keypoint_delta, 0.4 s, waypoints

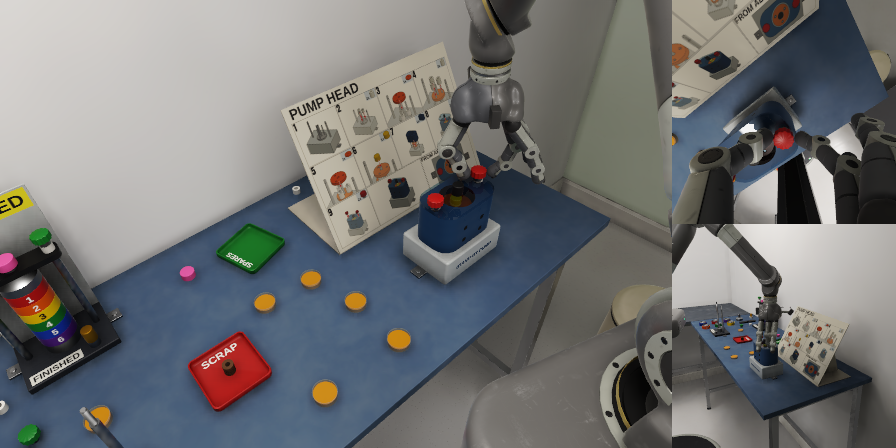R 220 530 706, 4 100 0, 100 -4 -2, 29, tips 0 -27 176, 30 96 176, 0 25 177, -30 95 176. Base. Camera 703, -5 68 74, 100 7 0

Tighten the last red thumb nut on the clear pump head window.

R502500497511500464482499547t500498500i500526484m500502500r500526484 B500500500
